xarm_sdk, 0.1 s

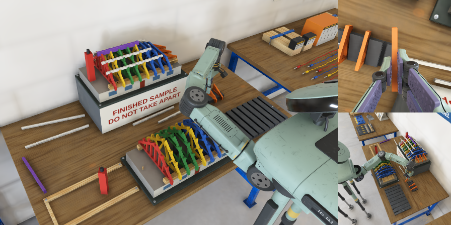R 773 -213 117, 1 0 -100, -28 96 0, 7. Base. Camera -60 701 1062, 57 -46 -68, -58 -81 7
arm.set_servo_cartesian([772.7, -213.0, 117.2, -179.9, 0.5, -164.0])
arm.set_gripper_position(47)
base.move(0.0, 0.0, 0.0)

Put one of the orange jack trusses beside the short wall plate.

arm.set_servo_cartesian([753.2, -197.8, 129.2, -179.9, -0.3, -154.5])
arm.set_gripper_position(0)
base.move(0.1, 0.0, 0.0)
